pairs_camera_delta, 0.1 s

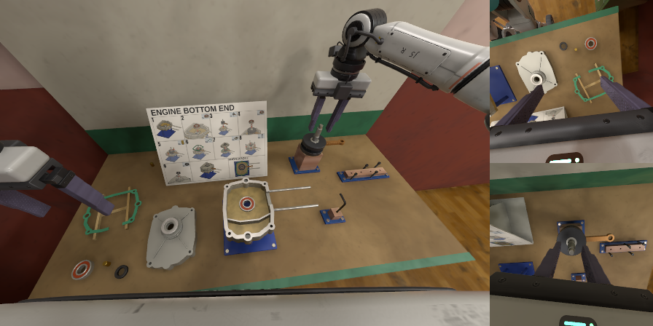R 252 -120 546, 0 63 77, 100 8 -6, 46. L -365 98 347, 0 63 77, -100 2 -1, 128. Base. Camera 550, 0 -63 -77

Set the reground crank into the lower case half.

R: position x=+0 y=+17 z=+20 rotation rx=+0.1 ry=+0.0 rz=+0.1 | L: position x=+0 y=+0 z=+0 | base forward=+0 left=+0 turn_left=+0.0
